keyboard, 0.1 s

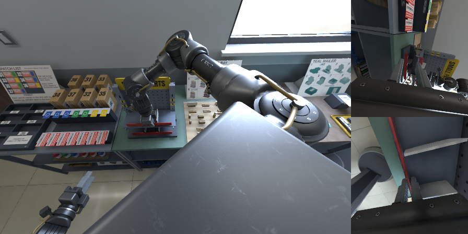R -139 629 378, 9 100 3, -4 -2 100, 9. L -386 607 86, 2 42 91, 13 -90 41, 30. Base. Head -41 56. Camera 794, 0 83 56, 100 0 0

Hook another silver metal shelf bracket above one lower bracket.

R> a1 r13 s1 z17
